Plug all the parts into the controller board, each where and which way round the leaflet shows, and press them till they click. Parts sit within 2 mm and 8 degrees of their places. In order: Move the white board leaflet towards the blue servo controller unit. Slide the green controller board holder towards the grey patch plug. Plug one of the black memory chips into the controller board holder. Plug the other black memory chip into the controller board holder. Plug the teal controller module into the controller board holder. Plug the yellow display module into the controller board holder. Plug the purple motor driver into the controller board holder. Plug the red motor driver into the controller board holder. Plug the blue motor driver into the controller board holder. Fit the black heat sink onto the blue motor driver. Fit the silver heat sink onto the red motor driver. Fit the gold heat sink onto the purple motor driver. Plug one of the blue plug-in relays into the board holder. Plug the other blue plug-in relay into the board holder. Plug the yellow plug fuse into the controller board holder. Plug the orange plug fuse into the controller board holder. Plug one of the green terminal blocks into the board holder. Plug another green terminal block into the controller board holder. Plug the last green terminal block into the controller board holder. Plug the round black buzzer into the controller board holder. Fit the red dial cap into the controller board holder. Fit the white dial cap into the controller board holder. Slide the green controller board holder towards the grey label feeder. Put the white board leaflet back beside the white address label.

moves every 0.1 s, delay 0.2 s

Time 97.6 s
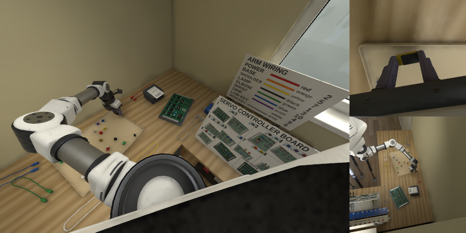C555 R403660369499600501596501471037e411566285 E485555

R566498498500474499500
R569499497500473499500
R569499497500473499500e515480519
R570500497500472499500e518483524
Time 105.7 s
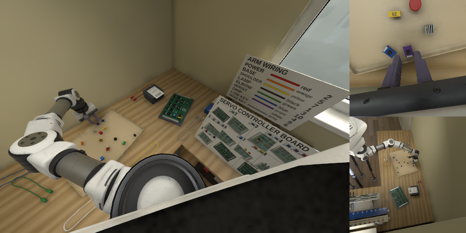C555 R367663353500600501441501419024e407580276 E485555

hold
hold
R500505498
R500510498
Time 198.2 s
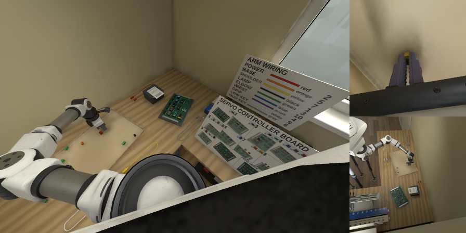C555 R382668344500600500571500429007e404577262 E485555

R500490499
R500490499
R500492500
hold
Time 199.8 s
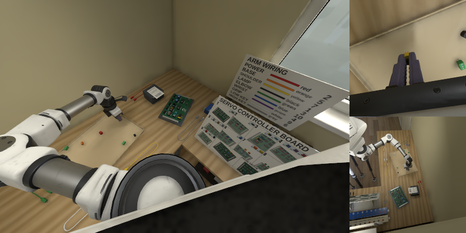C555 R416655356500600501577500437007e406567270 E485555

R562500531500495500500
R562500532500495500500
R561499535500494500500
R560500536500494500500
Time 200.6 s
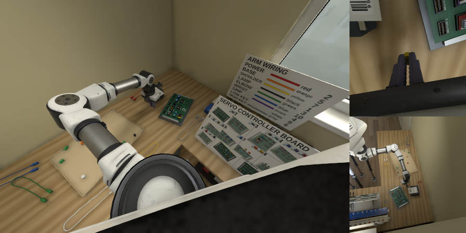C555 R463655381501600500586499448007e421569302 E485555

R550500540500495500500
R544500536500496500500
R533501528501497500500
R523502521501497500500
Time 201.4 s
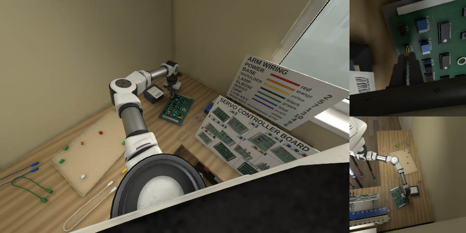C555 R494656405501600500591499458007e451576327 E485555

hold
hold
R500500500
hold
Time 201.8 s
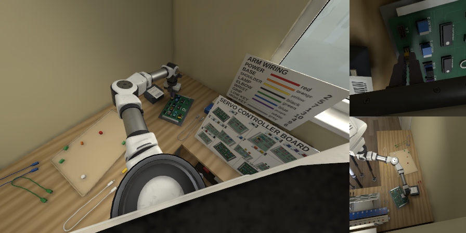C555 R494659405501600500591499458007e452577328 E485555

hold
R500502501
R500505501
R500506500
R500506500
R500506500
R500507500
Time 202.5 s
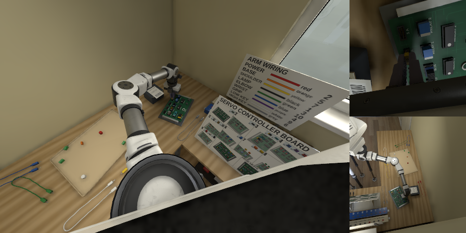C555 R494661405501600500591499458007e452579328 E485555

R500508500
R500510500
R500512500
R500514500
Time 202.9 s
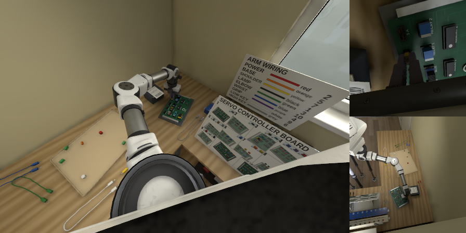C555 R494662405501600500591499458007e452579328 E485555

hold
hold
R500505500
R500500500
R500498500
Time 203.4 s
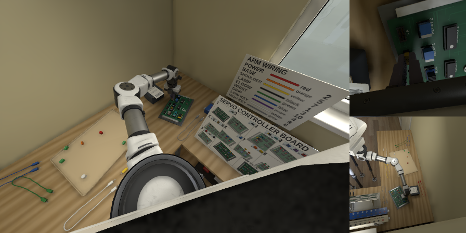C555 R494663406501600500591500458007e453580329 E485555

hold
R500498500501500500500
hold
hold
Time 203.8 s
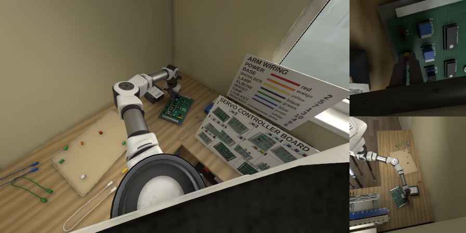C555 R494662405501600500591499458007e452579328 E485555

R500498500500500500514
R500498500500500500507
hold
hold
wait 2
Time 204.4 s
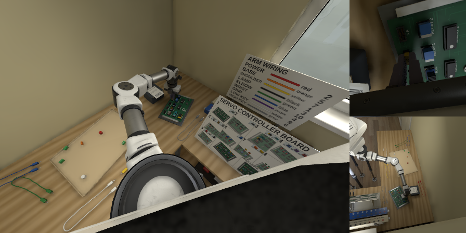C555 R494662405501600501591500458014e452579328 E485555

hold
R500496500
R499491498
R494487493
R488487485500502500517
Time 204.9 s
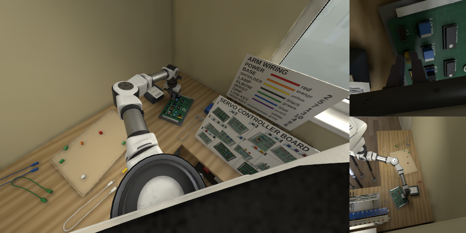C555 R494661405501600501591500458014e452578328 E485555

R480491475500503500500
R472495466499504500500
R463499457499505500500
R457500452500507500500
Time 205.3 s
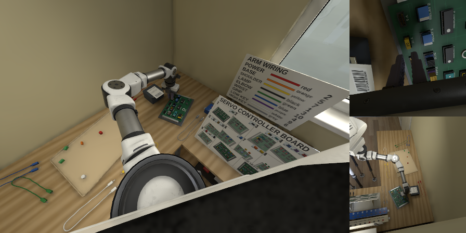C555 R488656398500600501589500455019e440573321 E485555

R453501449500507500500
R451500450499507500500
R450500452499507500500
R448500454499507500500
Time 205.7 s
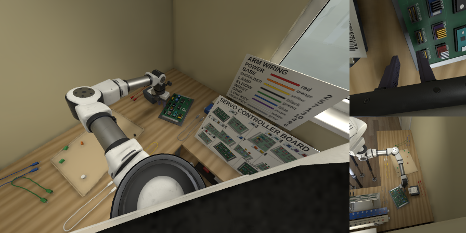C555 R473656381500600502586501448031e426570308 E485555

R447500456499507500500
R447500458499507499500
R446501460499507500500
R445501462500507500500
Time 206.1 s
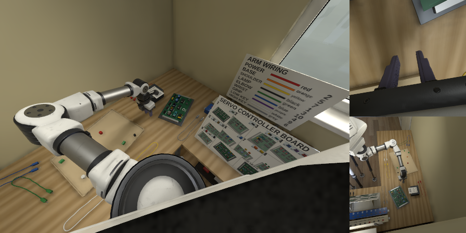C555 R452656362500600501580501440031e412566287 E485555

R444500464500507500500
R442500466500507500500
R441500468499507500500
R440500469499507500500e496502462
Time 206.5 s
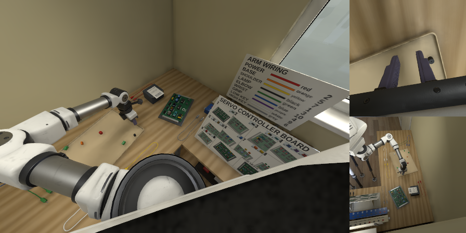C555 R426656345500600501573501431031e404563261 E485555

R439500471500507500500e497505465
R438501472500507500500e499505469
R436501475500507501500e500505477
R435501477500507501500e500508483
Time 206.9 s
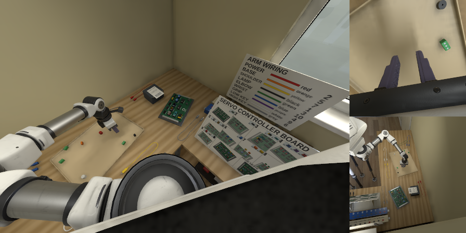C555 R402657332501600501566500424031e403565246 E485555

R435499479500507500500
R436500480500507500500
R444500485500506501500
R454501488500505501500
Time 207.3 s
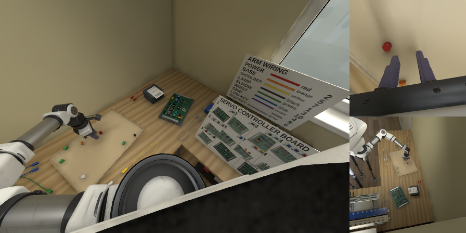C555 R375656323501600501558500418031e403568242 E485555

R467504493
R479509496500502501500
R490513498
R496515499
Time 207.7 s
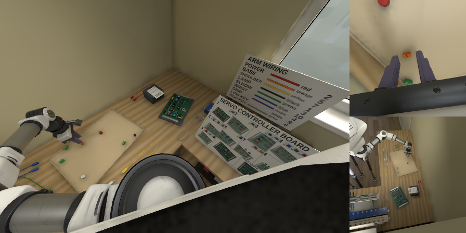C555 R358657318501600501553501415031e403573244 E485555

R499513500
R500510501
hold
R501502500
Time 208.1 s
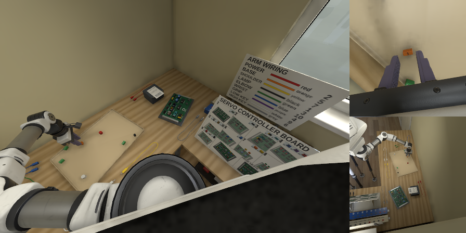C555 R356663318500600501552501415031e403576245 E485555

hold
hold
R500506500499501500500
R500511500
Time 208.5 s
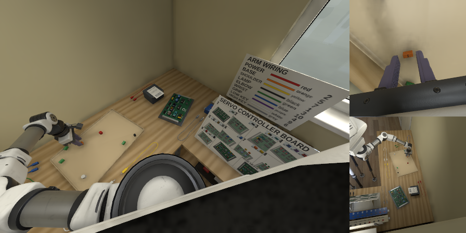C555 R356664318500600501552501415031e403576245 E485555

R500512500
R499507500
R500503500
hold
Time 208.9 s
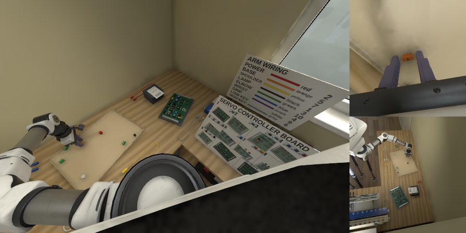C555 R356667318500600500552500414031e403578246 E485555

hold
R500500500500500500469
hold
hold
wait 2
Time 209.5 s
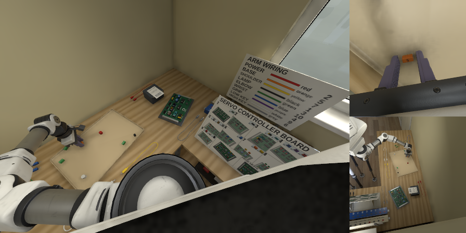C555 R356668318500600500552500414031e403578246 E485555

hold
hold
R500498500
R500495500
R500491500
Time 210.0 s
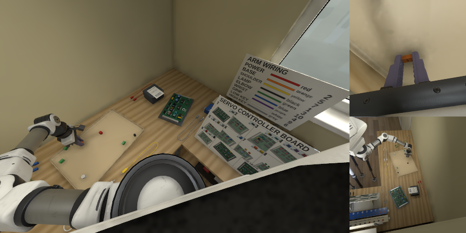C555 R356668318500600500552500414018e403578246 E485555

R500489500
R500489500
R500492500
hold
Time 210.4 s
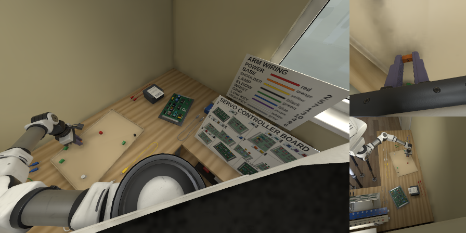C555 R356664318500600500552500414018e403576246 E485555

hold
R500500500
hold
R501499500
R505495501500498500500
R511490503500496500500
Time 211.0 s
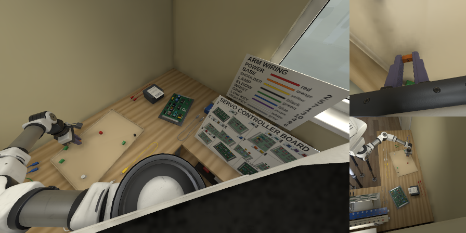C555 R356663318500600500552500414018e403575245 E485555

R523485506500492500500
R534483510500488499500
R547486515500483499500
R556491518500479499500
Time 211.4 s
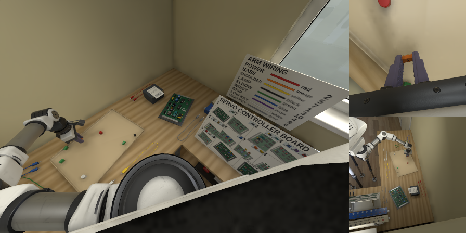C555 R363658320499600500558500419018e403572244 E485555

R562496522500477500500
R562499524500477500500
R562500526500476500500
R561500527500476499500
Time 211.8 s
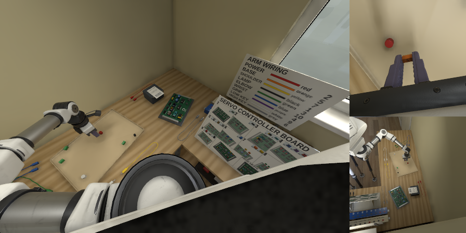C555 R386655328499600500579501439018e403565244 E485555

R560500528500476499500
R559500530500476500500
R558500531500476500500
R557500533500476500500
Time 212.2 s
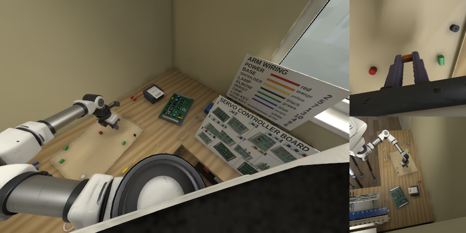C555 R410655339500600500595500468018e404561254 E485555

R555500535500475500500
R555500536500476500500
R554500537501476500500
R553500539501476500500
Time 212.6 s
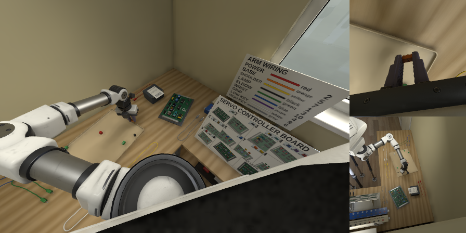C555 R434655352500600500600500502018e407560271 E485555

R551500541500476500500
R550500542500476500500e527512550
R549500544500476500500e531512549
R548500545501476500500
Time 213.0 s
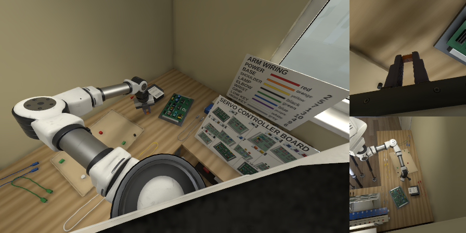C555 R455655368500600500594500535018e415562291 E485555

R548500547501476500500
R547500548501476500500
R546500550501476500500
R543500550501477500500
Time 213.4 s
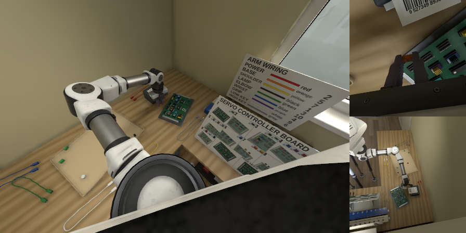C555 R475655387501600500577500564018e429567311 E485555

R538500547501479500500
R532500541501482501500
R524501532501486501500
R516502523501491500500
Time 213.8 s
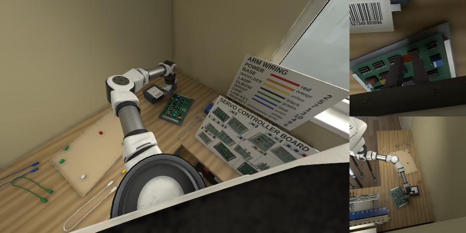C555 R492655406501600500553500585018e450572327 E485555

R507505513501495500500
R503508505
R501509501
R500506501500500500500
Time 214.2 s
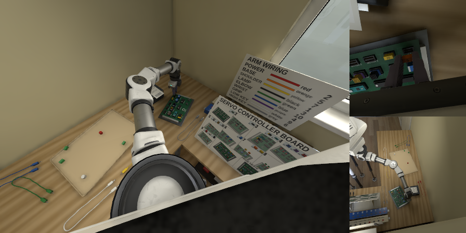C555 R499657414501600500542499591018e464577333 E485555

R499503500
R499501500
hold
hold
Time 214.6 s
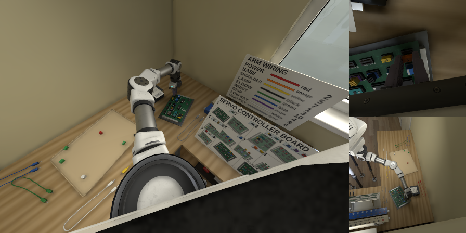C555 R499659414501600500542499591018e465578333 E485555

R500503500
R500505500
R500506499
R500506500
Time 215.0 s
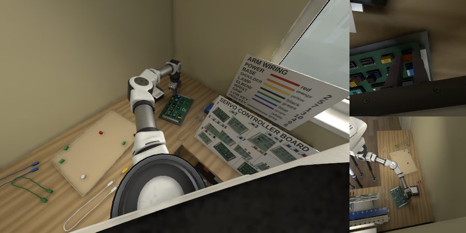C555 R499660414501600500542499591018e465578333 E485555

R500506500
R500507500
R500509500
R500511500
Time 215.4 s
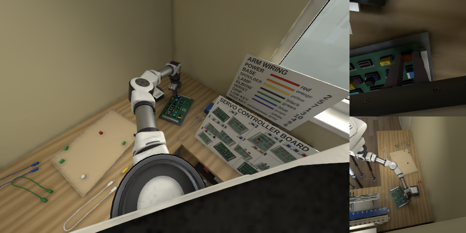C555 R499662414501600501542499591018e465580333 E485555

R500513500
R500514499
hold
hold
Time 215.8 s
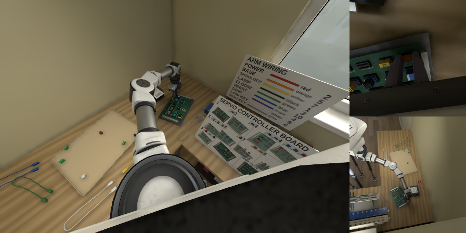C555 R498663415501600501542499591018e466581334 E485555

R500506499
R500500499
R500499499
hold
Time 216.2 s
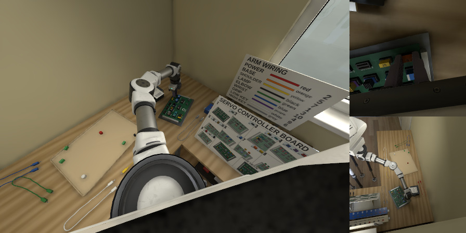C555 R498663415501600501542499591018e465580333 E485555

hold
R500499500499500500514
R500499500499500500507
hold
hold
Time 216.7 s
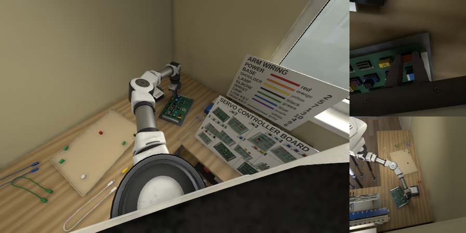C555 R499663414501600500542500591018e465580333 E485555

hold
hold
R500498499
R500494499
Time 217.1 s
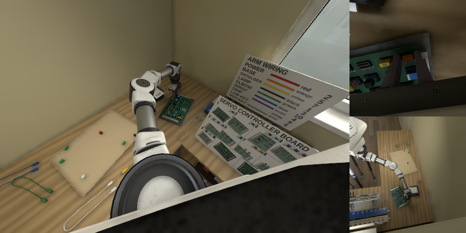C555 R498662414501600500542500591025e465580333 E485555

R497489496500501500500
R492486491500504500500
R484488482500508500500
R477492472500513500500
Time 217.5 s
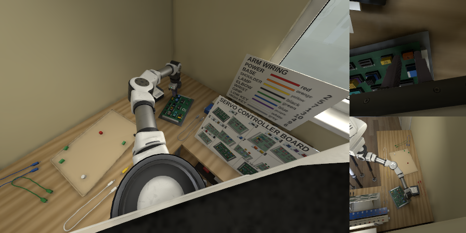C555 R498659413501600500543500590025e462577332 E485555

R469497462500517500500
R462499454500521500500
R458500448499524500500
R456500445499525499500
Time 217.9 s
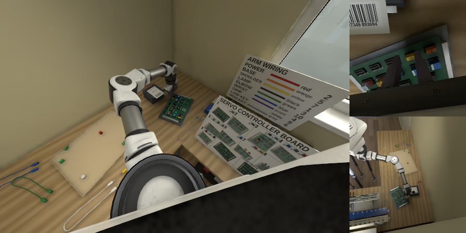C555 R488656401500600501560499580025e443571323 E485555

R456500444499525499500
R455500444499525500500
R455500445499526500500
R455500445499526500500
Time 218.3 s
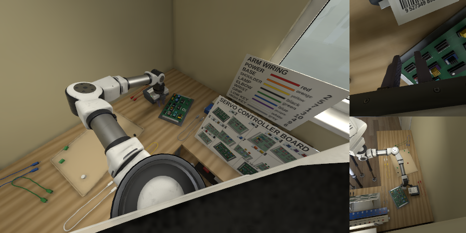C555 R470656379500600501584499555025e423565304 E485555

R455500445500525500500
R456500445500525500500
R456500445499525499500
R456500445499525500500
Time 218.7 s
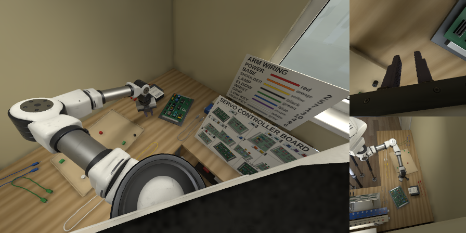C555 R453656360500600501597500526025e413561287 E485555

R456500446500525500500
R458500448500524500500
R462501453499522500500
R469501461499518500500
